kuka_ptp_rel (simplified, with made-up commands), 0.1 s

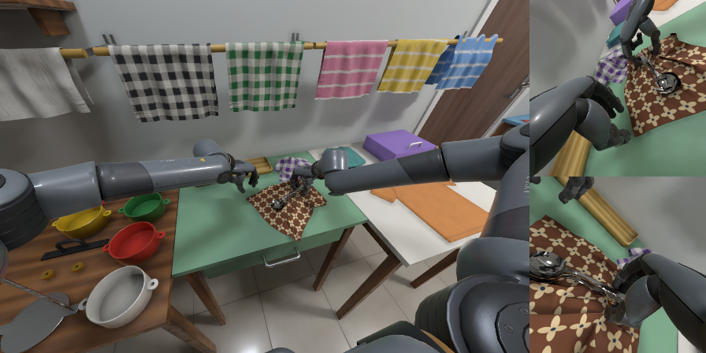R joints 92 88 -122 113 50 -21 62, 589 -316 811, 1 1 -100, 98 21 1, 36, tips 17 20 124, 26 73 125, 6 72 125, -13 40 66. L joints 91 34 -93 87 87 -32 15, 622 -110 856, 3 -5 -100, -49 87 -6, 31, tips 17 -23 124, 26 -70 125, 6 -70 125, -13 -40 66. Torso joints 554. Base. Head -17 40. Camera 131 -25 1319, 73 -23 -64, -30 -95 0

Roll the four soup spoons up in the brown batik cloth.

R: PTP_REL {A1 0.14, A2 -0.36, A3 -0.17, A4 -0.41, A5 0.68, A6 0.43, A7 -0.78}
R: GRIP(34.7)
L: GRIP(30.3)
